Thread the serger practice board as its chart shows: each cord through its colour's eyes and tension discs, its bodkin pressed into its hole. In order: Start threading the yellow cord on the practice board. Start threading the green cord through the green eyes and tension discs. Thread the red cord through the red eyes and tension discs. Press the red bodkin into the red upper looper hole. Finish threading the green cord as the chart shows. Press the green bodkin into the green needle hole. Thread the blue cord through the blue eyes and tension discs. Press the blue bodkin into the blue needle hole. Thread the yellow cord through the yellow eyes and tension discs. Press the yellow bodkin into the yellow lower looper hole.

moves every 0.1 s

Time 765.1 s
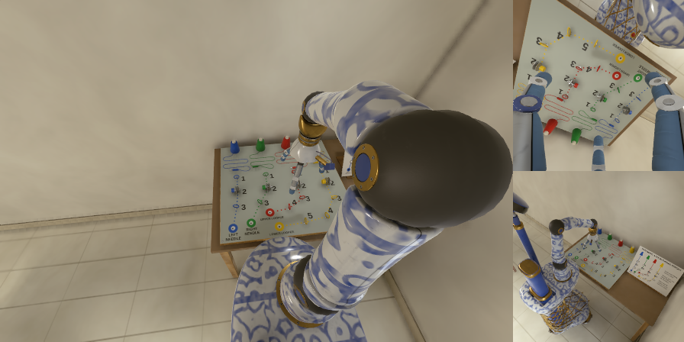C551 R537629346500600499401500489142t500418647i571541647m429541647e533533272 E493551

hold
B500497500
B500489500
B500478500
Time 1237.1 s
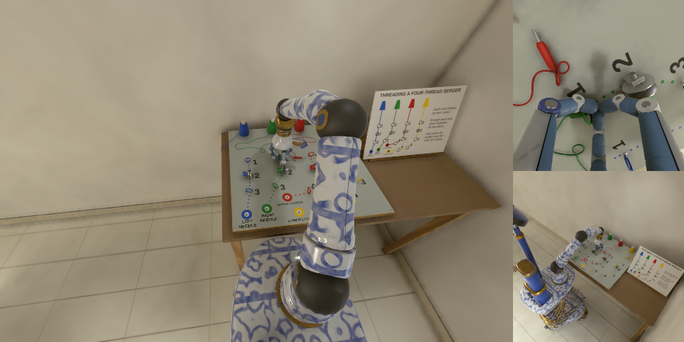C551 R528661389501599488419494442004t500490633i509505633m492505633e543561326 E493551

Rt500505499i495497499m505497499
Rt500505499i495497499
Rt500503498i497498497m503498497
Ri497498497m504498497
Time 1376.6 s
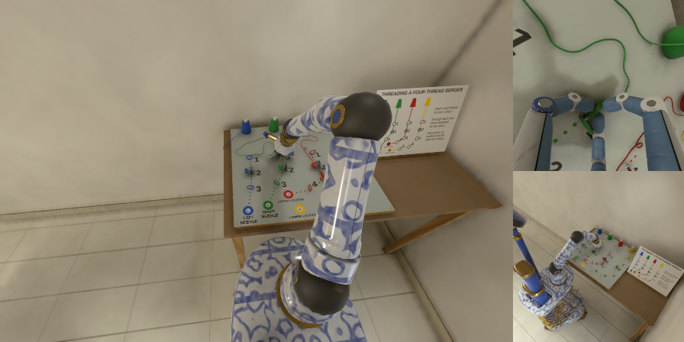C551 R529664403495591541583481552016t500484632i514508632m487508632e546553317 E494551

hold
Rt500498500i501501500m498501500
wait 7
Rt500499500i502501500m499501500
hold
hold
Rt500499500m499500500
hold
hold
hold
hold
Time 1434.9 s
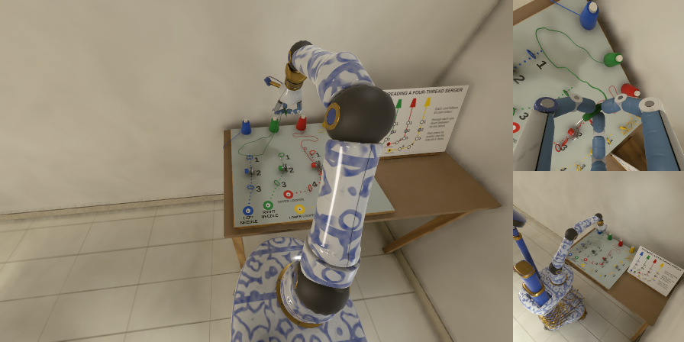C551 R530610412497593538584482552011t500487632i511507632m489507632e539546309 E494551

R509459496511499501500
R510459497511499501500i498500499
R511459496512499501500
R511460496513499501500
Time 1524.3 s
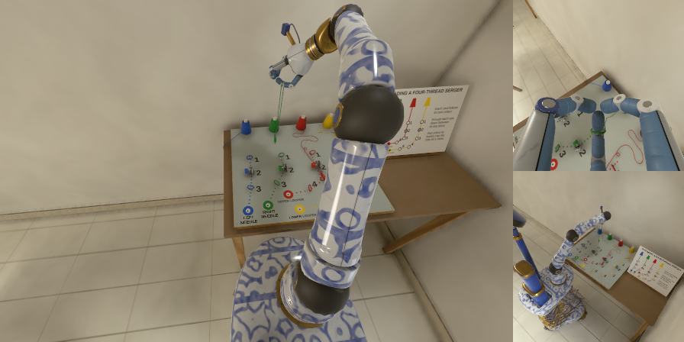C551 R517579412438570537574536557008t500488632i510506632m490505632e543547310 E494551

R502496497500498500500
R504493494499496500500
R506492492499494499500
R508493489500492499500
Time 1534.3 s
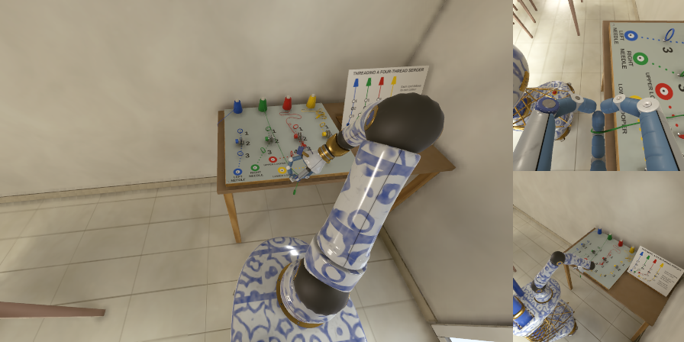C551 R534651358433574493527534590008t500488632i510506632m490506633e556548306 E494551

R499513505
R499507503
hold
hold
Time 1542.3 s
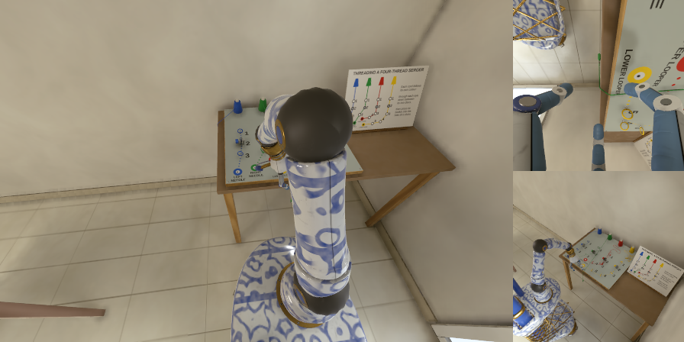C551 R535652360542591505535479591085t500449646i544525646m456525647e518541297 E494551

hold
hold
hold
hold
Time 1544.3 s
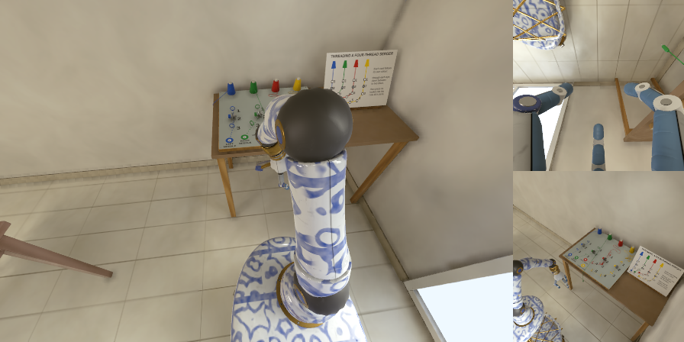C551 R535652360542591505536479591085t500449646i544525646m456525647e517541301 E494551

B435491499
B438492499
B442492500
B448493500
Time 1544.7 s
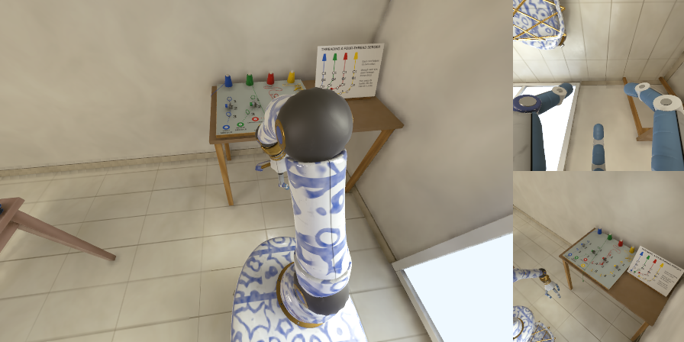C551 R535652360542591505535478591085t500449646i544525646m456525647e517541300 E494551

B456494499
B463495499
B472496500
B482497500
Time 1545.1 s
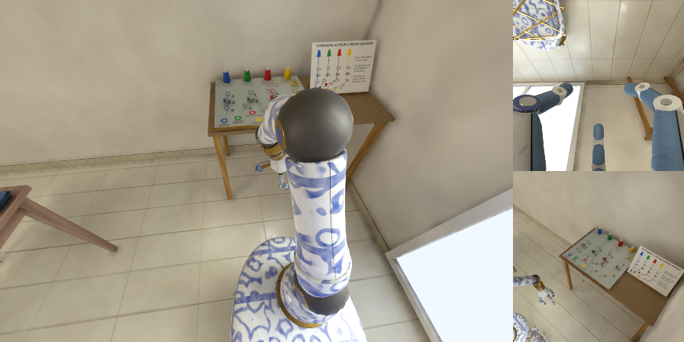C551 R535652360542591505535478591085t500449646i544525646m456525647e517541299 E494551

B492499500
hold
hold
hold
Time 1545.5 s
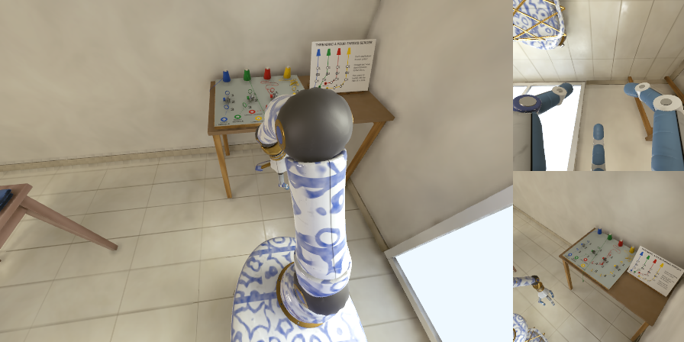C551 R535652360542591505535479591085t500449646i544525646m456525647e518541297 E494551

hold
hold
R500501500
R500503500e500503500
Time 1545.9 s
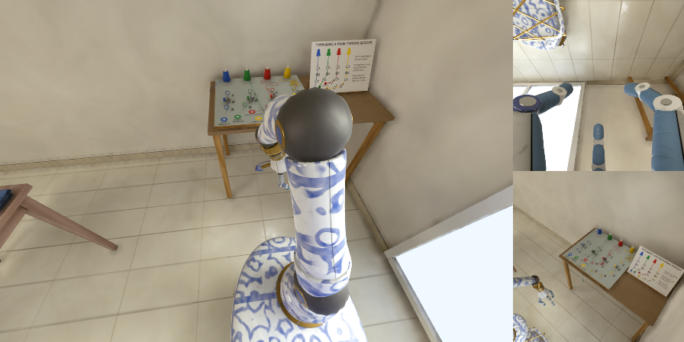C551 R535652360542591505536479591085t500449646i544525646m456525647e518541297 E494551

R500507500e500508499
R500511500e500512499
R500514500e501515500
R500517500e501518500
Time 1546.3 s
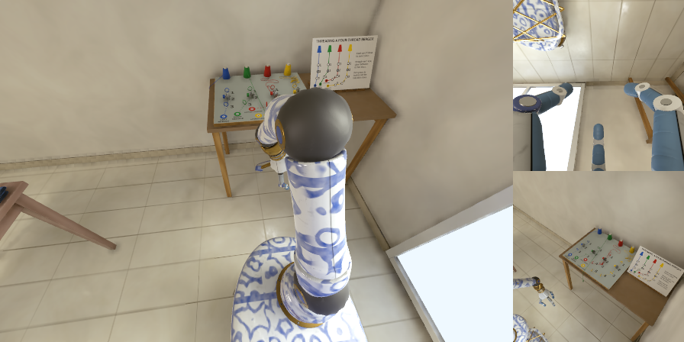C551 R535652360542591505535479591085t500449646i544525646m456525647e518540297 E494551

R500521500e500520500
R500524500e498522502
R500526500e498522503
R500523500e499521501
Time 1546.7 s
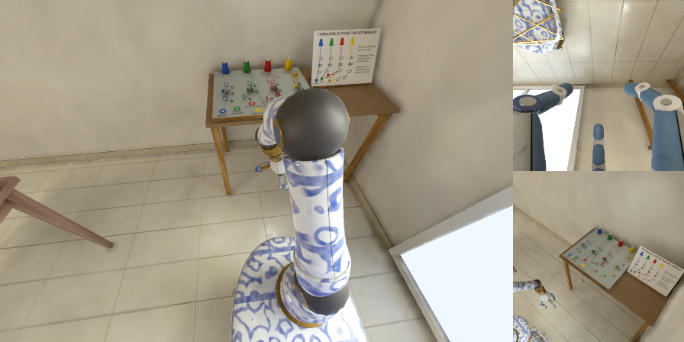C551 R535654360542591505535479591085t500449646i544525646m456525647e517541298 E494551

R500519500e501520499
R500520500e500520500
R500520500e500520500
R500520500e500520499
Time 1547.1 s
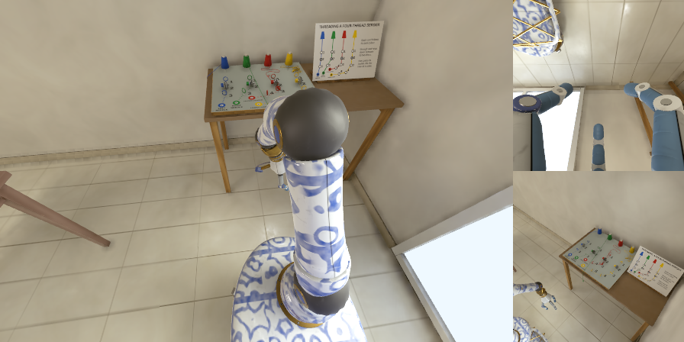C551 R535654360542591505535479591085t500449646i544525646m456525647e517541298 E494551

R501520500e500521500
R500520500e500520499
R500520500e500520500
R500520500e500520500
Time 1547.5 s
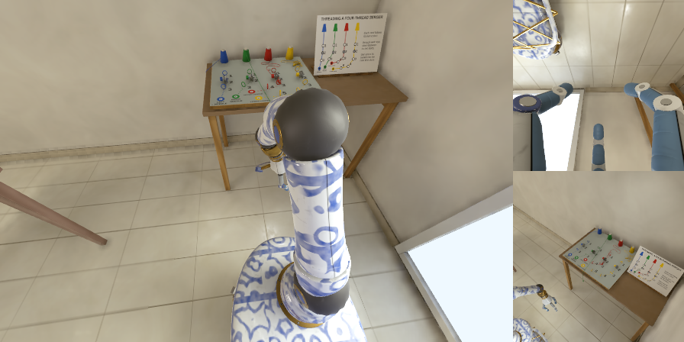C551 R535654360542591505535479591085t500449646i544525646m456525647e517541298 E494551

R500520500e501520499
R500520499e501521499
R500520500e500521499
R500521500e500521500
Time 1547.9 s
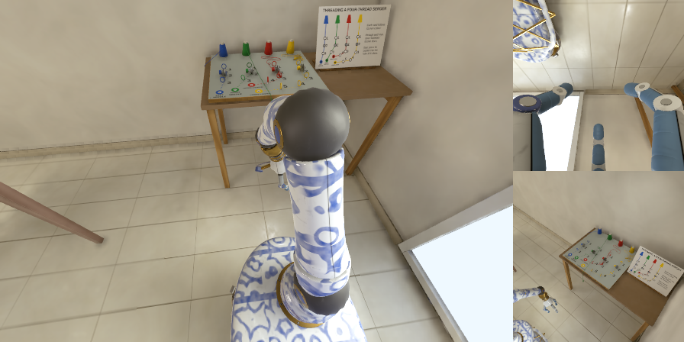C551 R535654360542591505535479591085t500449646i544525646m456525647e517540298 E494551

R500521500e500521500
R500521500e500521500
R500521500e500521500
R500520500e500521500
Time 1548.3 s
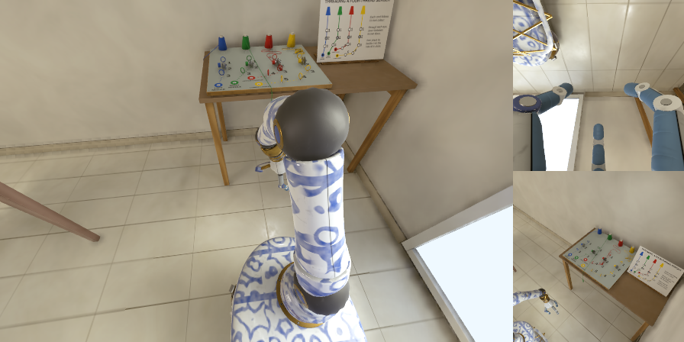C551 R535654360542591505536479591085t500449646i544525646m456525647e517540298 E494551

R500520500e500520500
R500521500e500520500
R500521500e500520500
R500520500e500520500
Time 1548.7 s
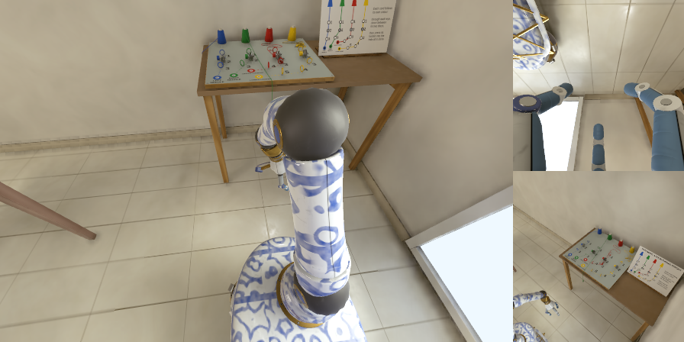C551 R535654360542591505535478591085t500449646i544525646m456525647e517541298 E494551

R500519500e500520499
R500519500e500520499
R500519500e501520499
R501520500e501520500
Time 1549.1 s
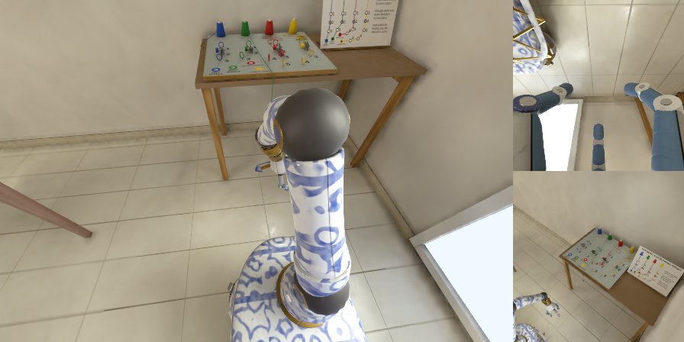C551 R535653360542591505536479591085t500449646i544525646m456525647e517540298 E494551

R501521500e500520500
R500520500e500520500
R499518500e500520499
R500515500e501519497
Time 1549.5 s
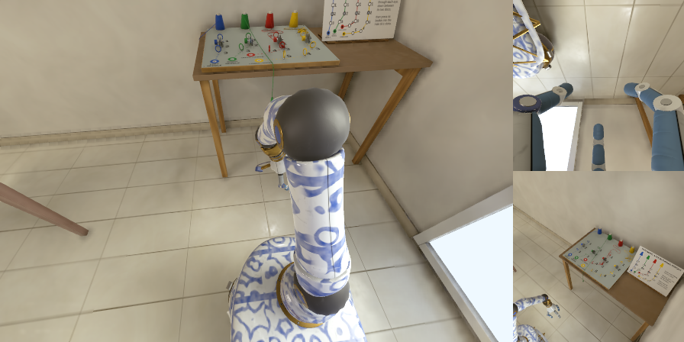C551 R535653360542591505535479591085t500449646i544525646m456525647e517540298 E494551

R500512500e502516497
R500508500e501510499
R500505500e500505500
hold
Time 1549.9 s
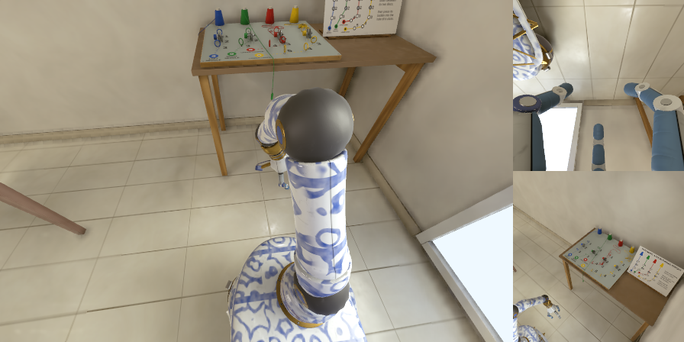C551 R535652360542591505535478591085t500449646i544525646m456525647e518541297 E494551

hold
hold
hold
hold
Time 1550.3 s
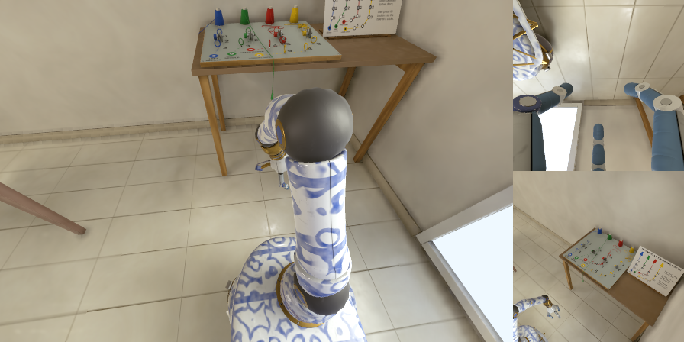C551 R535652360542591505535479591085t500449646i544525646m456525647e518541297 E494551

hold
hold
hold
hold
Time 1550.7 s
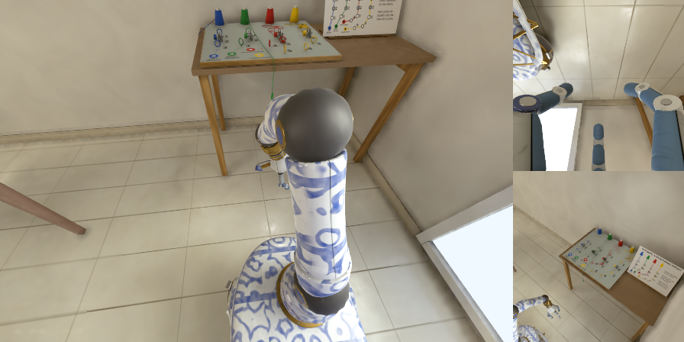C551 R535652360542591505535479591085t500449646i544525646m456525647e518541297 E494551

hold
hold
hold
hold
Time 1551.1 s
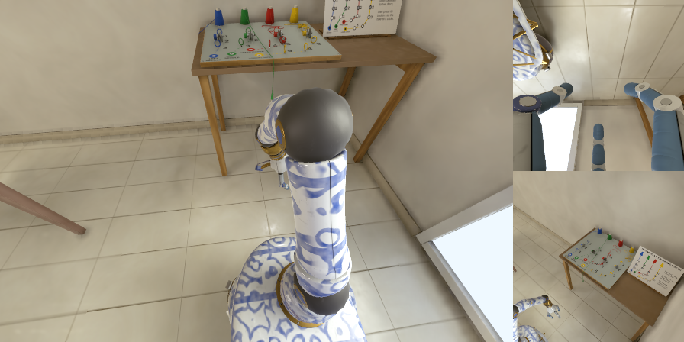C551 R535652360542591505535479591085t500449646i544525646m456525647e518541297 E494551

hold
R499495508502498502500t500502500i498499500m502499500
R498489517504495503500t500508498i493496498m507496498
R497484526506493505500t500512493i489494493m510494493
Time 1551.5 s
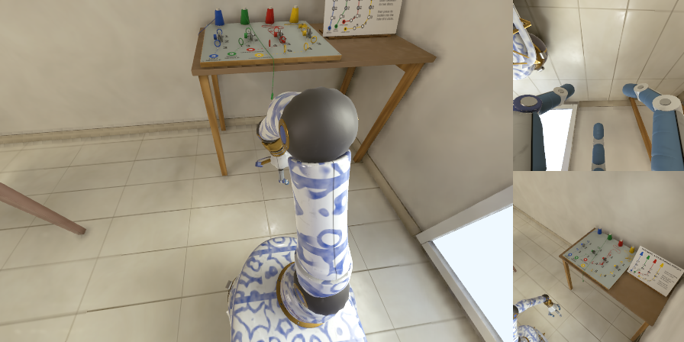C551 R534649365539592510532476592076t500454645i540523645m460523646e519540296 E494551

R496481533507491506500t500512491i489494491m510494491
R495479537508490506500t500511489i489494488m511494488
R495478538509490506500t500511492i490494492m511494492
R496478538509490506500i490494495m510494495
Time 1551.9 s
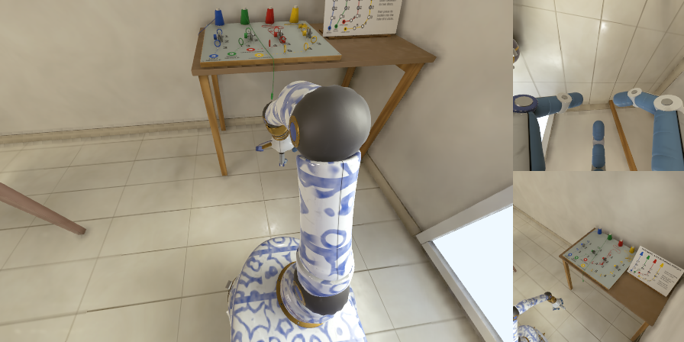C551 R532640382528593526521468592045t500469634i526515633m474515634e522540296 E494551

R495479538510490506500t500505498i491495498m509495498
R495480538510490505500i495497499m505497499
R495480538510490505500t500503500i496497500m505497500
R495480539511490505500t500506500i497498500
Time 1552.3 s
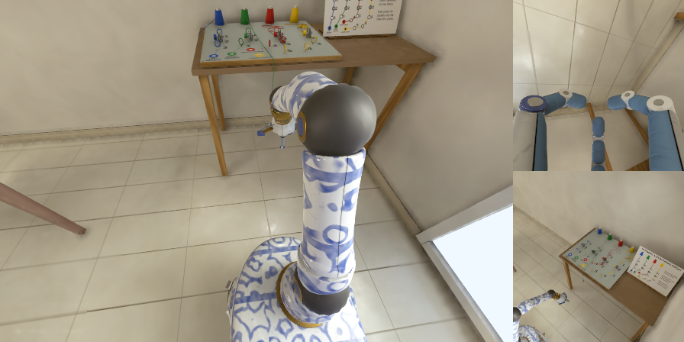C551 R529631399516589542511456589031t500474633i519511632m481511633e525541299 E494551

R495480539512490504500t500502500i500501500m500499500
R495482539511490504500t500503499i497499498m503498498
R495483540511490504500t500501500i499500500m501500500
R495483540512491503500t500501500i499499500m502499500
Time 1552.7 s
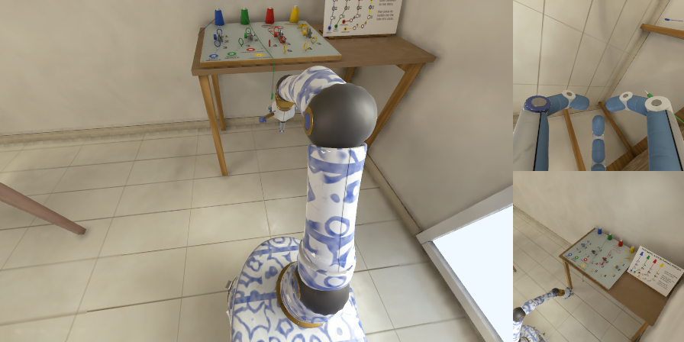C551 R527623417504582557501443582026t500477632i517510632m483510632e529543304 E494551

R495483540512491503500t500503498i496497498m505498498
R495485541512492503500t500501500i500499500m501500500
R495487541512492503500t500503499i497498499m503498498
R494490541511493502500t500501501i502501501m497501501
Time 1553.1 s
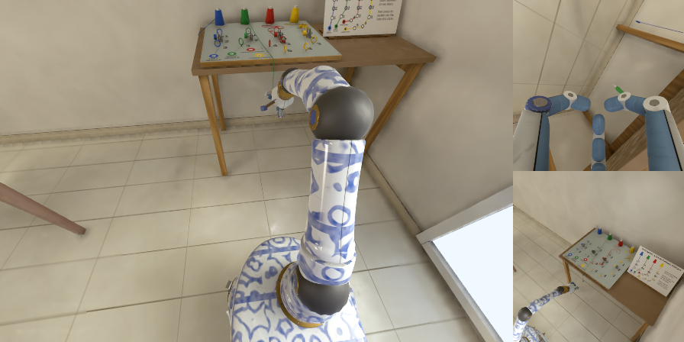C551 R524616436493572570493430571021t500479632i515509631m486508631e534548313 E494551

R495494539510494502500t500501501i502501501
R494500532508495501500
R496504524505497501500i501501501
R497504513
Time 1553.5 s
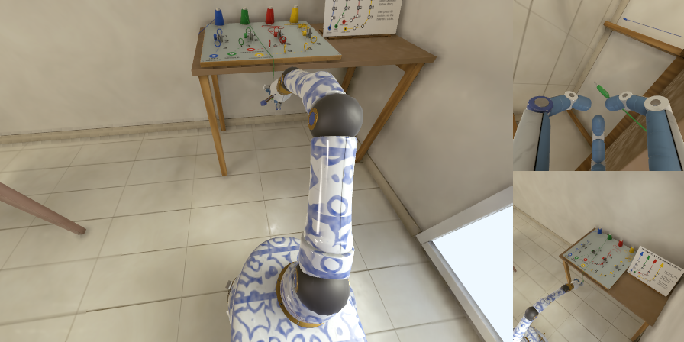C551 R522616448488565575490424565024t500480633i517510632m483510632e537557322 E494551

hold
R500500500501500500500
hold
hold
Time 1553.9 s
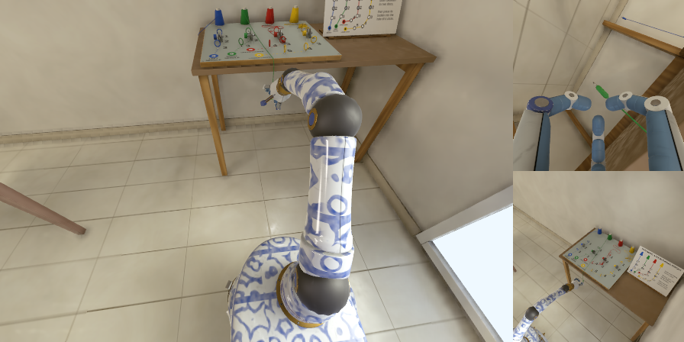C551 R522616449488565575490424564024t500480633i517510632m483510632e537557323 E494551

hold
hold
hold
hold
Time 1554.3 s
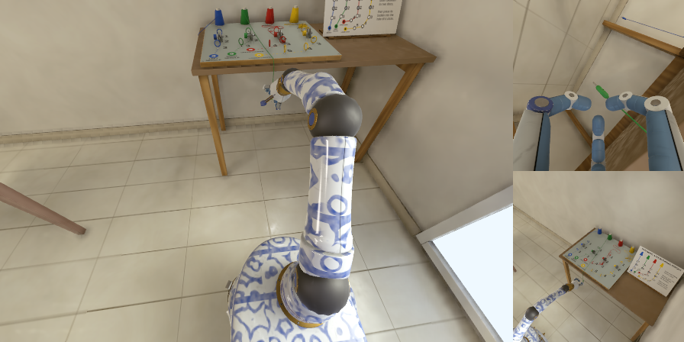C551 R522616449488565575490424564024t500480633i517510632m483510632e537557323 E494551

hold
R504502502
R509505505
R511507507
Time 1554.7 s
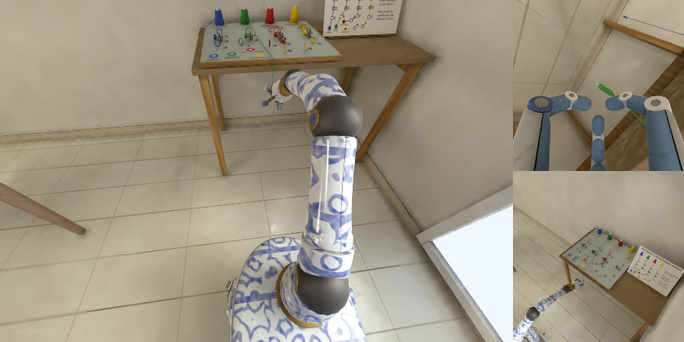C551 R525617450488565575490424564024t500480633i517510632m483510632e538558324 E494551

R511507507
R511507507
R511507506
R511507506
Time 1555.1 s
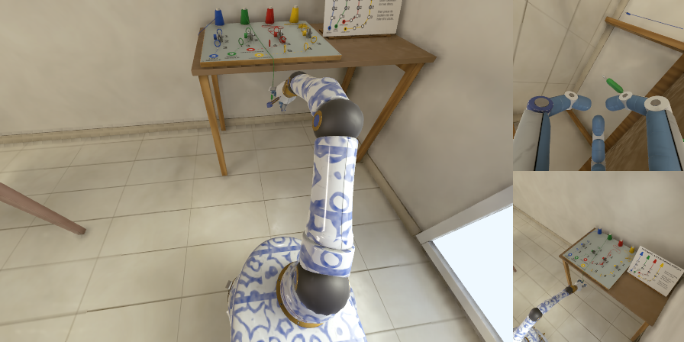C551 R529621453488565575490424564024t500480633i517510632m483510632e541562327 E494551

R511507507
R510507507
R509506505
R506503503
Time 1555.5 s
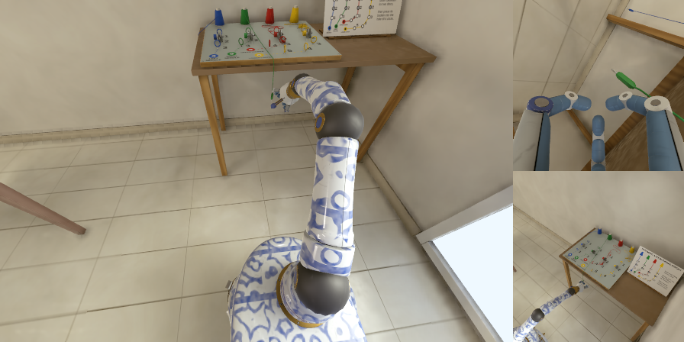C551 R534624456488565575490424564024t500480633i517510632m483510632e544565329 E494551

hold
hold
hold
hold
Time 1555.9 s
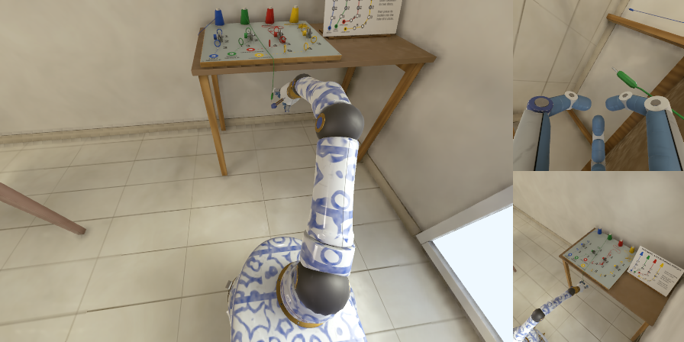C551 R534624456488565575490424564024t500480633i517510632m483510632e544566329 E494551

hold
hold
hold
hold
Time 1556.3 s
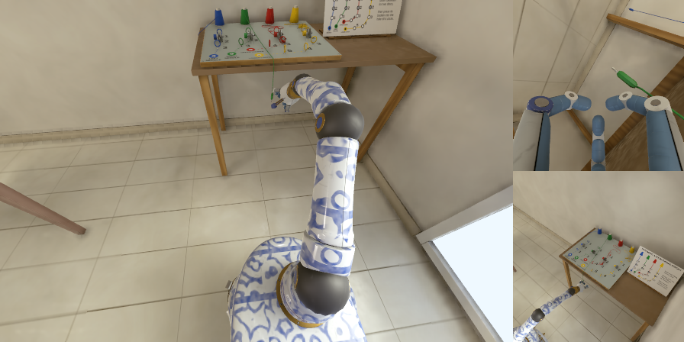C551 R534624456488565575490424564024t500480633i517510632m483510632e544566329 E494551

hold
hold
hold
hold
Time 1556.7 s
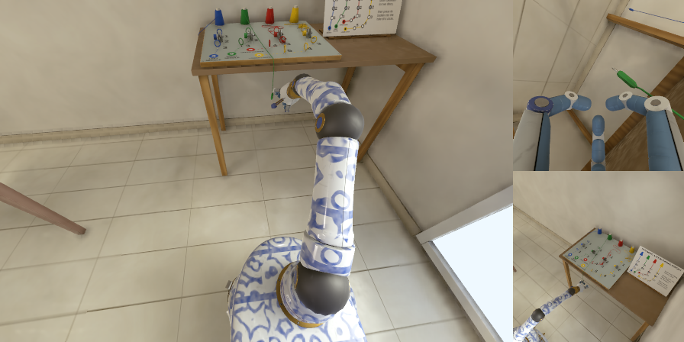C551 R534624456488565575490424564024t500480633i517510632m483510632e544566329 E494551

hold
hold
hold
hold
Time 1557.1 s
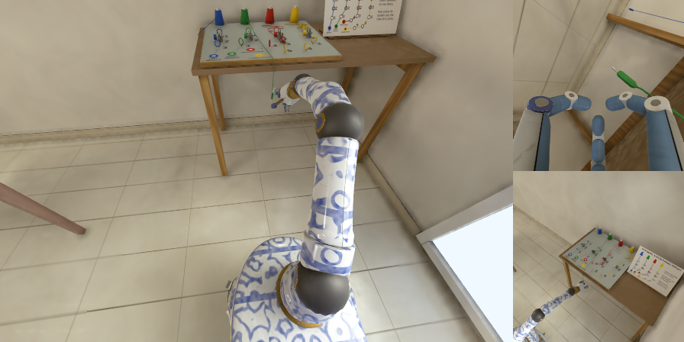C551 R534624456488565575490424564024t500480633i517510632m483510632e544566329 E494551

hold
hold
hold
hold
